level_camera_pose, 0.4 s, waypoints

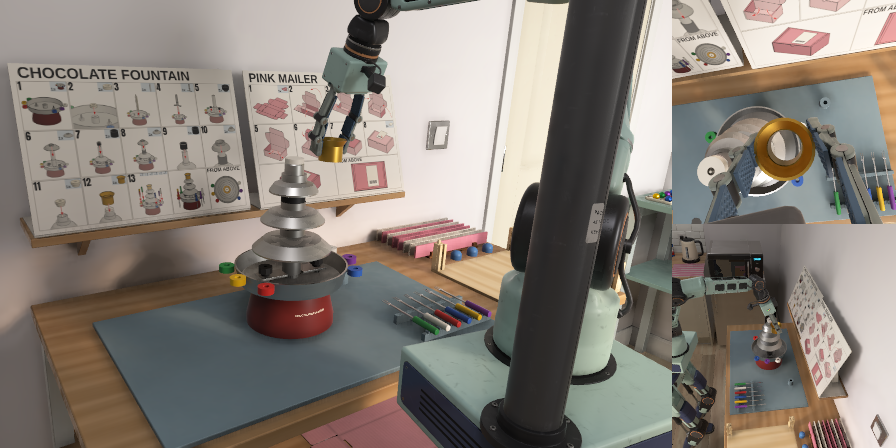R -3 165 1072, -25 92 29, 74 -1 67, 58. Base. Camera 1358, 1 29 96, 100 -5 0
R499541518475592529574499567058 B500500500

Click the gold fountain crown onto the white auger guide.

R485530503477592531581500559047
